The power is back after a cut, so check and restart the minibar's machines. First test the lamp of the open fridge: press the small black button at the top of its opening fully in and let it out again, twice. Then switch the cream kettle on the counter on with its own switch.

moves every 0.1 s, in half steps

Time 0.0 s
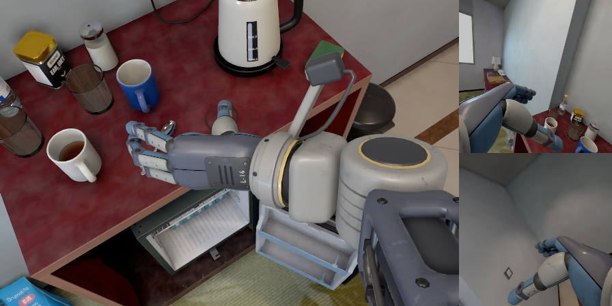C561 R579561325470508595595490530081t513490603i518589604m503590605r489590602e586551194 L482589305460546579591514538081t513510603i518411604m503411605r489410602e522537205

R500498498 L500498498
R502504498 L502504498
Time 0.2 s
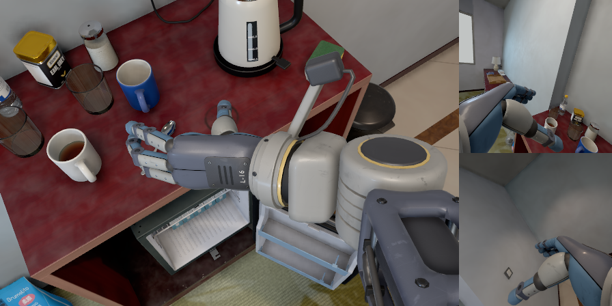C561 R579561325470508595595490530081t513490603i518589604m503590605r489590602e586551194 L482589305460546579591514538081t513510603i518411604m503411605r489410602e522537205

R502518498e500518500 L502518498e500518500
R502534498e500536500 L500534498e500536500
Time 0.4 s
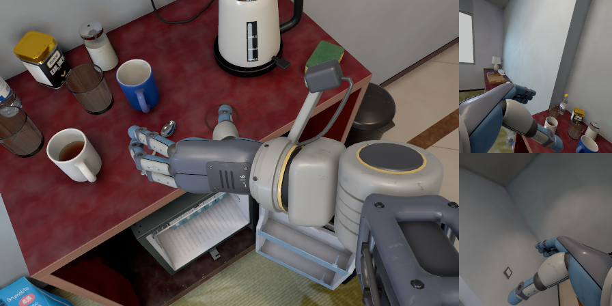C561 R579564325470508595595491530081t513490603i518589604m503590605r489590602e586552194 L482592305460547579591514538081t513510603i518411604m503411605r489410602e522538205

R500546498e500542502 L500546500e500542502
R500548498e500540502 L502548500e501540506
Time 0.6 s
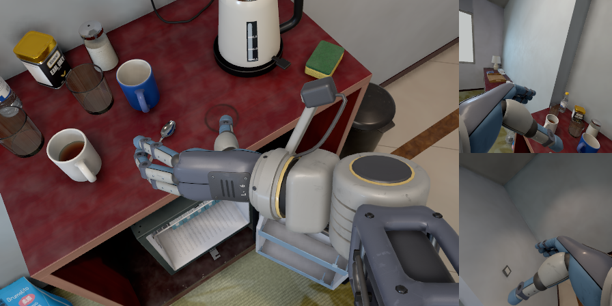C561 R579569325470508595595490530081t513490603i518589604m503590605r489590602e586556194 L482597305460546579591514538081t513510603i518411604m503411605r489410602e522543205

R500546498e500540502 L502544498e501540504
R502538498e500540500 L500538498e500540498
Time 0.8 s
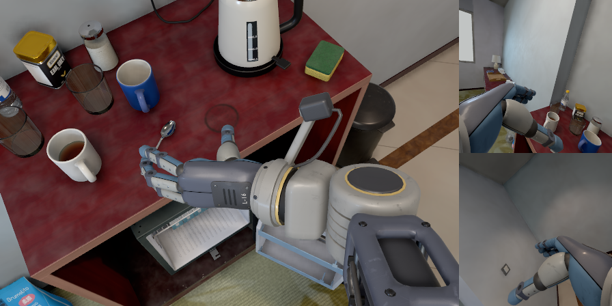C561 R579574324470508595595490530081t513490603i518589604m503590605r489590602e586561194 L482602305460546579591514538081t513510603i518411604m503411605r489410602e522547206

R502532498e500540500 L500532498e499540496
R500522500e498540498 L500522498e499540492
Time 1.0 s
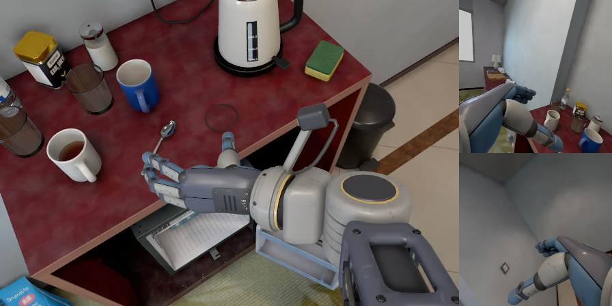C561 R579578325470508595595490530081t513490603i518589604m503590605r489590602e586565194 L482606305460547579591514538081t513510603i518411604m503411605r489410602e522551206

hold
hold
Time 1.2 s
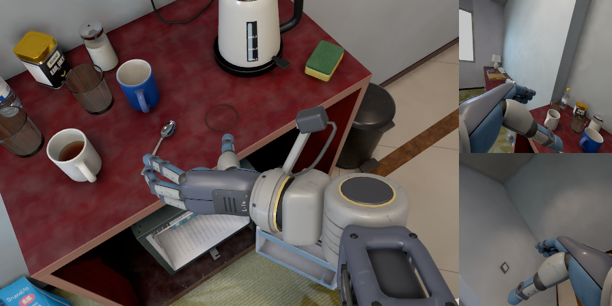C561 R579578325470508595595490530081t513490603i518589604m503590605r489590602e586568194 L482606305460546579591514538081t513510603i518411604m503411605r489410602e522555205

L502498498
hold
hold
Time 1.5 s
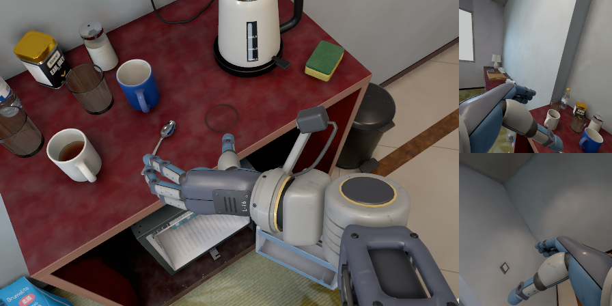C561 R579578325470508595595491530081t513490603i518589604m503590605r489590602e586568194 L482606305460546579591514538081t513510603i518411604m503411605r489410602e522554205

Lt502499500i500499500
Lt523485502i501495498m500495499r500499500
Lt545460494i502481490m500484497r499491497
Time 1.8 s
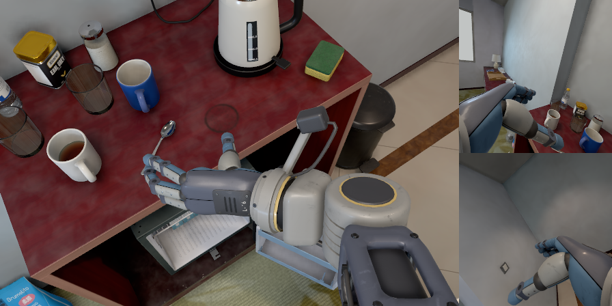C561 R579578325470508595595490530081t513490603i518589604m503590605r489590602e586568194 L482606305460546579591514538081t519507604i518410604m503409605r489410602e522554205

Lt547436477i504473482m500474491r498480490
Lt520425463i504477482m500470484r497476486
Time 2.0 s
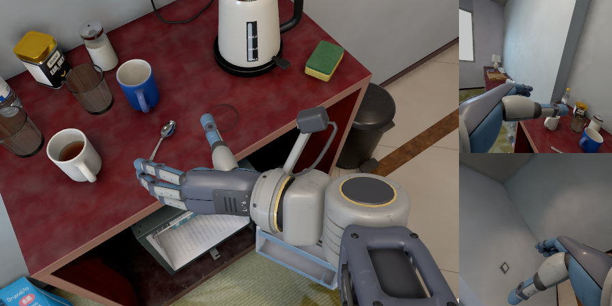C561 R579578325470508595595490530081t513490603i518589604m503590605r489590602e586568194 L482606305460546579591514538075t548486603i519399599m503399604r489404600e522554205

Lt490439465m500478485
Li501496495r498491493
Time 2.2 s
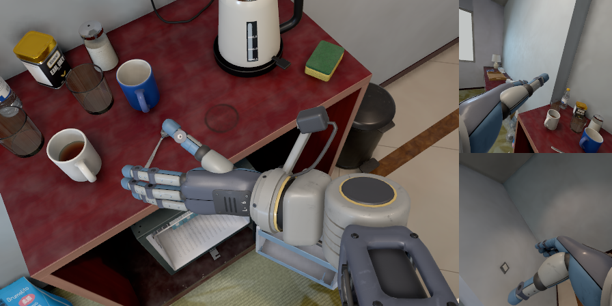C561 R579578325470508595595490530081t513490603i518589604m503590605r489590602e586568194 L482606305460546579591514538037t562428572i522383585m503376591r487385589e522554205

Lt491488492i500500499r499496496
Lt495498501i501505505m500514511r500503502
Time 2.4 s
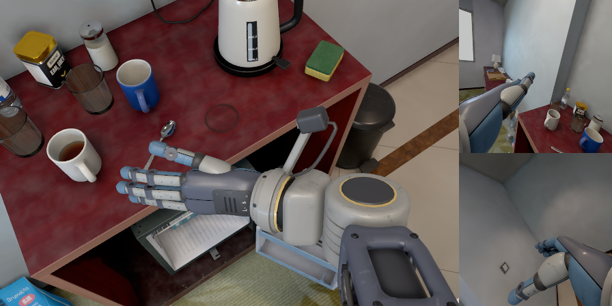C561 R579578325470508595595490530081t513490603i518589604m503590605r489590602e586568194 L482606305460546579591514538027t551416565i522382584m503373588r486382587e522554205

Lt494507509i501514512m501559518r502536516
Lt487512513i502518514m501588489r504575501
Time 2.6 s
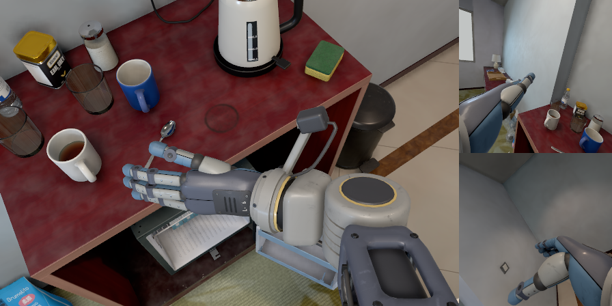C561 R579578325470508595595490530081t513490603i518589604m503590605r489590602e586568194 L482606305460546579591514538014t548417568i523388590m503394602r487393596e522554205

Lt481515511i501520512m501572457r505578462
Lt484512507m500534451r504547449
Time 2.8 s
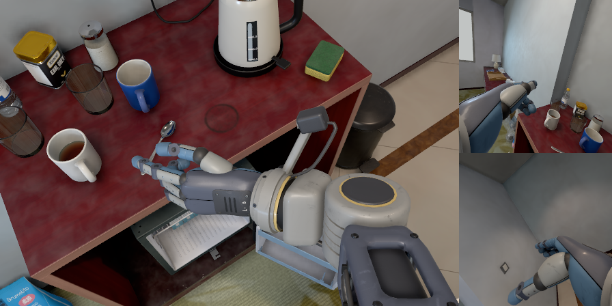C561 R579578325470508595595490530081t513490603i518589604m503590605r489590602e586568194 L482606305460546579591514538000t538427577i524401599m504460582r490458588e522554205

Lt490505501
Lt496503500m500500491r500500488
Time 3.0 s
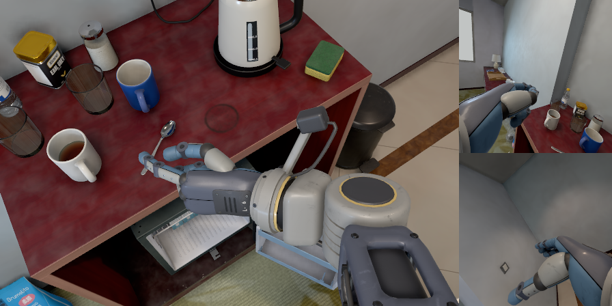C561 R579578325470508595595490530081t513490603i518589604m503590605r489590602e586568194 L482606305460546579591514538000t529432579i524407601m504467557r491470555e522554205

Lt499503500m500500496r500499495
L500504500500498500500r500499496
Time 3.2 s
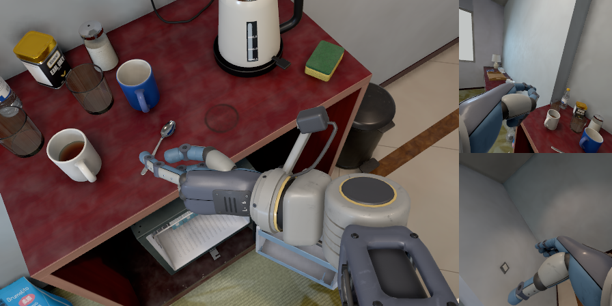C561 R579578325470508595595490530081t513490603i518589604m503590605r489590602e586568194 L482606305460546579591514538000t528432579i524407602m504466555r491470553e522554205

L501514506500496498500
L502532514497492496500
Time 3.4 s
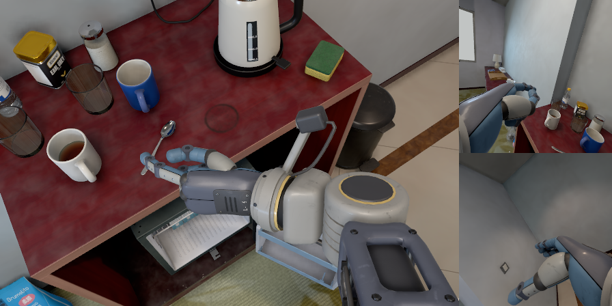C561 R579578325470508595595490530081t513490603i518589604m503590605r489590602e586568194 L482607305459547578591514539000t528434579i524407602m504467554r491469550e522554207

L501556524497484494500
L500578530499480492500
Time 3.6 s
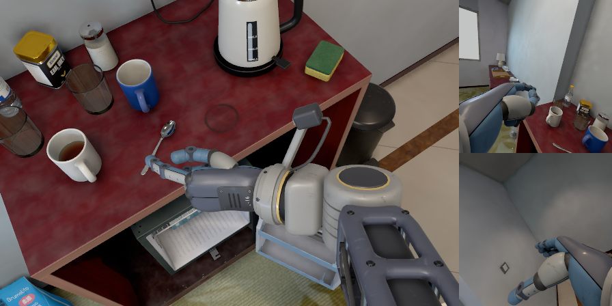C561 R579578325470508595595490530081t513490603i518589604m503590605r489590602e586568194 L482614308456549575589512544000t528435579i524407602m504467553r491469549e522552216

L500592530501482492500
L502598530501484492500
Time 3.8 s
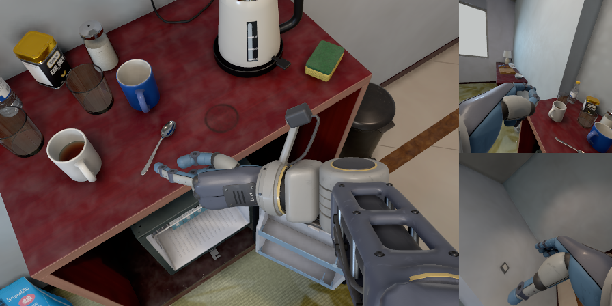C561 R579578325470508595595490530081t513490603i518589604m503590605r489590602e586568194 L482621311453550573586510549000t528435579i524407602m504467553r491469549e522551231

L502602528503486492500
L501604526505488493500
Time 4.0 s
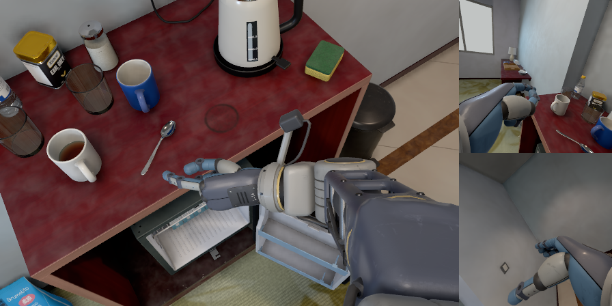C561 R579578325470508595595490530081t513490603i518589604m503590605r489590602e586568194 L482635315449551570583507556000t528435579i524407602m504467553r491469549e522553246

L501604524507490493500
L501604522509492493500
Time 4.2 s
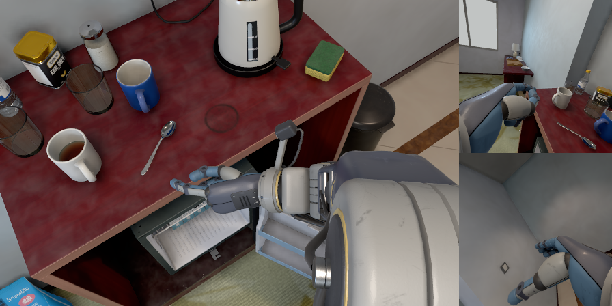C561 R579578325470508595595490530081t513490603i518589604m503590605r489590602e586568194 L482644317448550569581504558000t528435579i524407602m504467553r491469549e522557260

L501604520509492493500
L502604518509494495500
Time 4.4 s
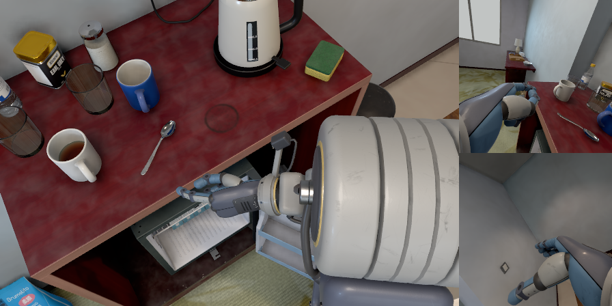C561 R579578325470508595595491530081t513490603i518589604m503590605r489590602e586568194 L482656320447549569579500561000t528435579i524407602m504467553r491469549e522563274

L502604518511496494500
R501498496 L502604518511498494500
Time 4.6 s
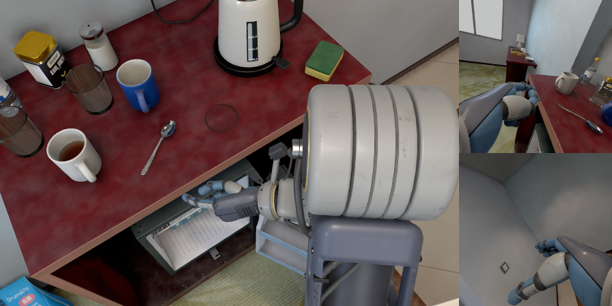C561 R579578325470508595595491530081t513490603i518589604m503590605r489590602e586568194 L482670322446547570578495563000t528435579i524407602m504467553r491469549e523571286

L502604518511498494500
L500604516513498494500
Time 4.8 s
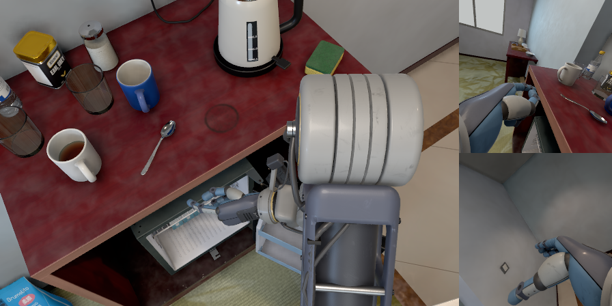C561 R579578325470508595595490530081t513490603i518589604m503590605r489590602e586568194 L483682325447545572577491563000t528435579i524407602m504467553r491469549e523581296

L500604514513500494500
L502604514514502496500
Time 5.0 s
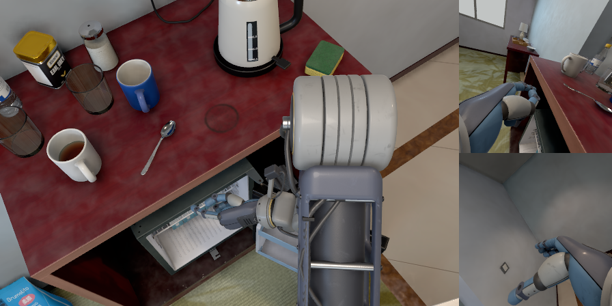C561 R579578325470508595595491530081t513490603i518589604m503590605r489590602e586568194 L482694327448543574577486563000t528435579i524407602m504467553r491469549e524593305

L502604514514502496500
L500604514514502496500
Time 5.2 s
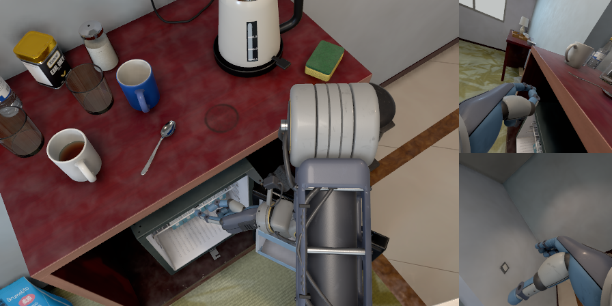C561 R579578325470508595595491530081t513490603i518589604m503590605r489590602e586568194 L483706329448539576577482561000t528435579i524407602m504467553r491469549e524605311

L500606514516502496500e491612540
L500606514516504496500e494614531
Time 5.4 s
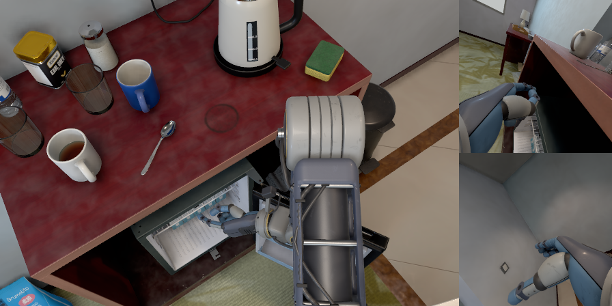C561 R579578325470508595595491530081t513490603i518589604m503590605r489590602e586568194 L483717331449536579577477560000t528435579i524407602m504467553r491469549e524617316

L500604514514506496500e501614522
L500604516514508498500e500616514
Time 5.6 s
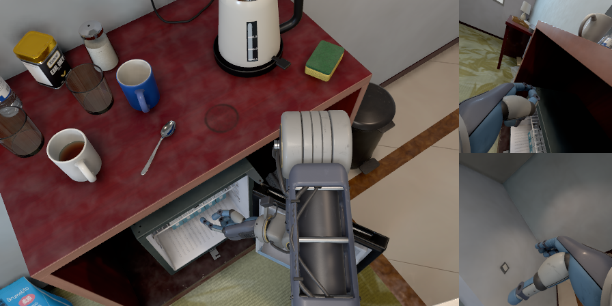C561 R579578325470508595595491530081t513490603i518589604m503590605r489590602e586568194 L482726332451533581578474558000t528435579i524407602m504467553r491469549e524630318

Re498500500 L498606516516508498500e499616506
L496606517516508498500
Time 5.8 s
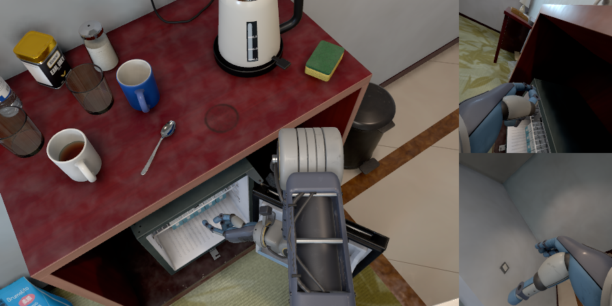C561 R579578325470508595595491530081t513490603i518589604m503590605r489590602e585568194 L482738334453528584579471554000t528435579i524407602m504467553r491469549e524643319

L494604519516512498500
L493600521514514498500
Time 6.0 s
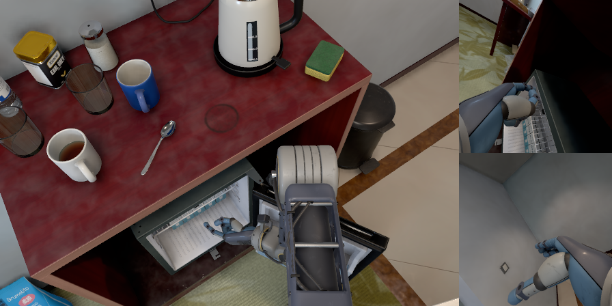C561 R579578325470508595595491530081t513490603i518589604m503590605r489590602e585568194 L482753337458522588581466548000t528435579i524407602m504467553r491469549e524656318

L491590525512516500500
L489574526510516501500
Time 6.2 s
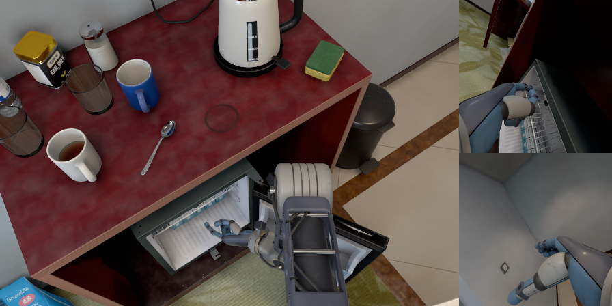C561 R579578325470508595595491530081t513490603i518589604m503590605r489590602e585568194 L481763340463517591584464541000t528435579i524407602m504467553r491469549e523668315

L490548519506514501500
L494524513504510501500
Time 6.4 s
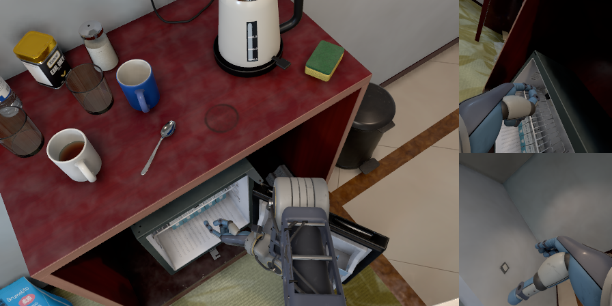C561 R579578325470508595595491530081t513490603i518589604m503590605r489590602e585568194 L480768342467515593586463537000t528435579i524407602m504467553r491469549e523675313

L497508504
L500500500
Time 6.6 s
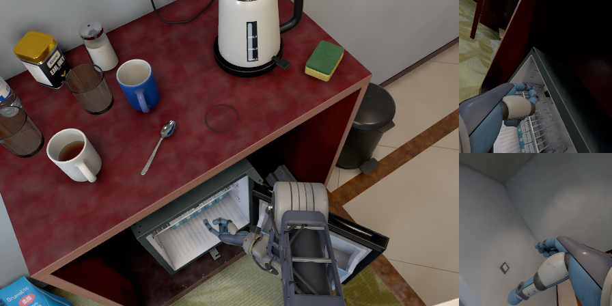C561 R579578325470508595595491530081t513490603i518589604m503590605r489590602e585568194 L480770344470514594587463533000t528435579i524407602m504467553r491469549e523677312

hold
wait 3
L500496498
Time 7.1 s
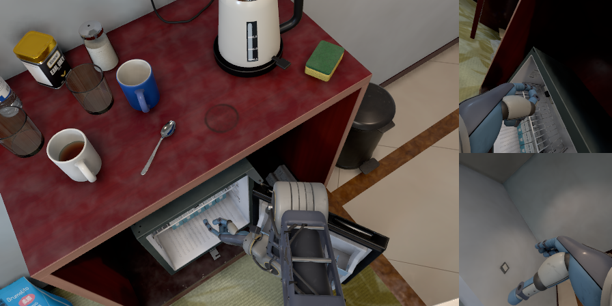C561 R579578325470508595595491530081t513490603i518589604m503590605r489590602e585568194 L480770344470514594587463533000t528435579i524407602m504467553r491469549e523676312

hold
hold
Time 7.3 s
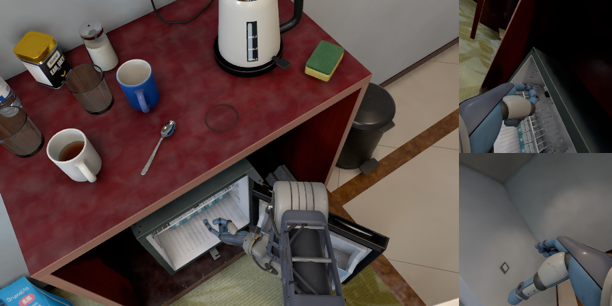C561 R579578325470508595595491530081t513490603i518589604m503590605r489590602e585568194 L480770343470514594587463533000t528435579i524407602m504467553r491469549e523676312

L497500506
L490504517
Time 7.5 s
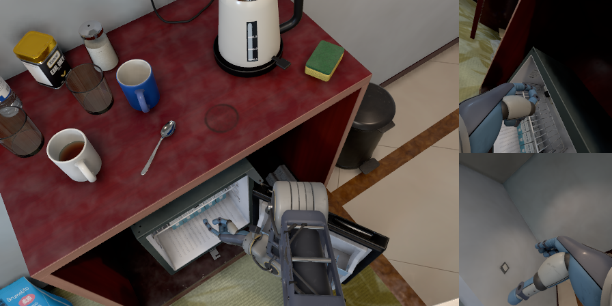C561 R579578325470508595595491530081t513490603i518589604m503590605r489590602e585568194 L480770344470514594587463533000t528435579i524407602m504467553r491469549e522676312

L482508531
L477510539
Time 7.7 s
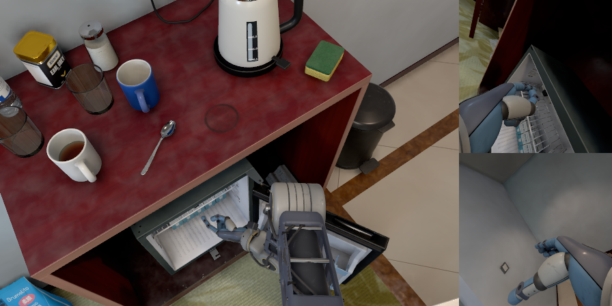C561 R579578325470508595595491530081t513490603i518589604m503590605r489590602e585568194 L477771348469514594587463534000t528435579i524407602m504467553r491469549e521677312

L479508537
L482504531
